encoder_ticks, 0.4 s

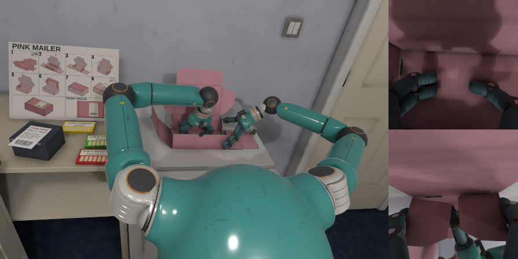R joints 96 76 -58 101 -51 54 37, 542 -90 28, 3 80 -60, -100 3 0, 126, tips 0 -78 142, 12 79 143, -12 89 137. L joints 130 45 -84 99 -98 86 -8, 557 17 6, 34 6 -94, -2 -100 -7, 46, tips 0 32 129, 12 -31 131, -12 -32 131. Torso joints 322. Base. Camera -311 214 627, 81 -18 -55, -15 -98 11
3136,2910,1386,3197,1470,2658,2466,126,0,-78,142,12,79,143,-12,89,137,3527,2556,1097,3176,938,3025,1955,46,0,32,129,12,-31,131,-12,-32,131,322,0,0,2048

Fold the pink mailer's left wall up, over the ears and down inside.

3139,2903,1383,3193,1468,2658,2468,119,0,-64,148,12,60,151,-12,78,143,3517,2556,1092,3180,931,3014,1958,49,0,34,131,12,-31,131,-12,-32,134,321,0,0,2048
